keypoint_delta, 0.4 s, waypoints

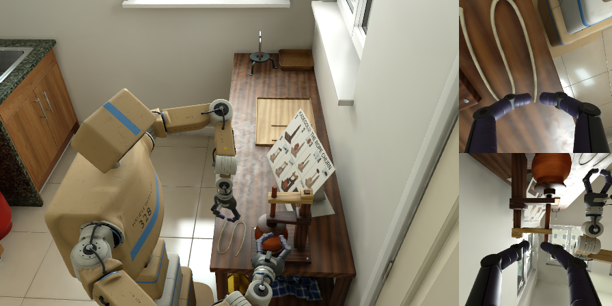R 119 994 739, 30 18 94, -95 0 30, 16, tips 0 -17 146, 0 16 147. L -46 1243 1018, -1 100 0, -91 -1 41, 11, tips 0 14 130, 0 -13 130. Base. Camera 1273, -2 65 76, 100 3 0

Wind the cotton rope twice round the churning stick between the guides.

R499500500496500502505500499t500500500i500501500 L496532494501500499501500499t500500500i500500500 B500500500
